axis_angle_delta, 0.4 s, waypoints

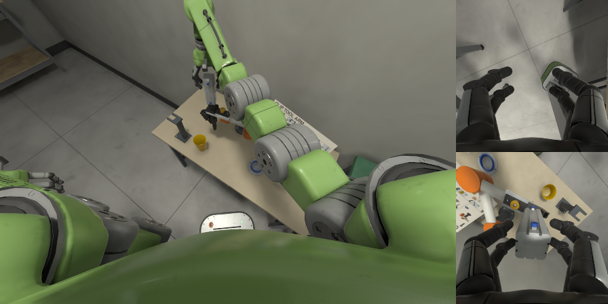R 670 28 1201, 0 0 -100, 4 100 0, 59, tips 19 -38 146, 18 37 147, -18 37 147, -18 -37 147. L 267 616 1119, 0 0 -100, 44 -90 0, 65, tips 18 40 146, 18 -40 146, -18 -40 146, -18 40 146. Base. Camera 97 -2 1655, 45 -4 -89, -9 -100 0

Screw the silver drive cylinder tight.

right position: 0.0 0.0 -0.3; rotation: 0.00 -0.01 1.00 52.3; gripper: 6.0; thumb: 0.0 -0.1 0.0; index: 0.0 0.0 0.0; middle: 0.0 0.0 0.0; ring: 0.0 0.0 0.0
left position: 0.0 0.0 0.0; gripper: 6.5; thumb: 0.0 0.0 0.0; index: 0.0 0.0 0.0; middle: 0.0 -0.1 0.0; ring: 0.0 0.1 0.0
base: 0.0 0.0 0.0
